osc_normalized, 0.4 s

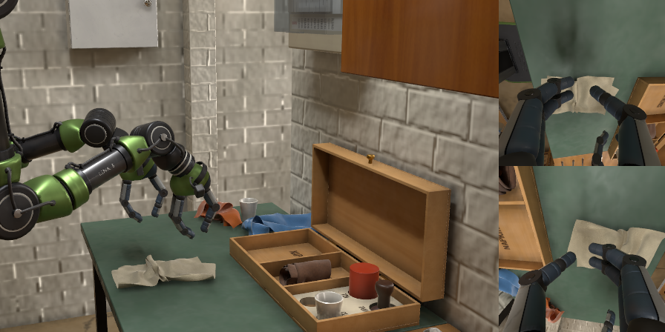R 499 -48 119, 13 6 -99, -99 -7 -13, 18, tips 0 -17 144, 12 18 146, -12 17 146. L 417 101 121, 13 -6 -99, 99 -5 14, 23, tips 0 20 145, 12 -20 147, -12 -20 147. Base. Camera 109 -1396 586, 35 91 -23, 93 -36 0

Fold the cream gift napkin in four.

[0.044, 0.282, -0.109, -0.042, 0.169, 0.076, 0.60, 0.000, -0.028, 0.012, 0.000, 0.013, 0.007, 0.000, 0.021, 0.008, -0.175, -0.077, -0.110, 0.048, 0.165, -0.060, 0.60, 0.000, 0.000, 0.000, 0.000, 0.000, 0.000, 0.000, 0.000, 0.000, 0.000, 0.000, 0.000]
